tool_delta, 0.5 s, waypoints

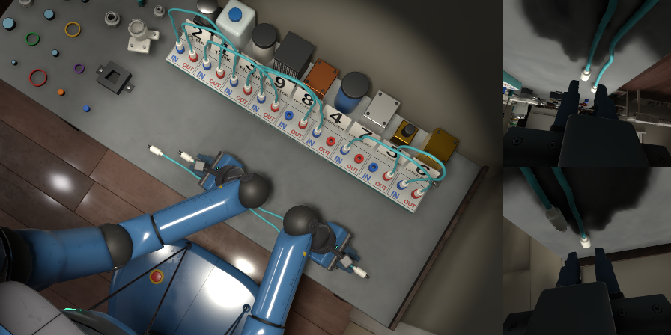R 227 1441 14, 57 74 -36, 54 0 84, 23. L -132 1441 249, -57 73 38, -55 1 -83, 23. Base. Camera 1497, 0 99 17, 100 0 0

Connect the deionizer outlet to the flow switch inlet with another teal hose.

R496498549501500501500 L493496552500500501500 B500500500
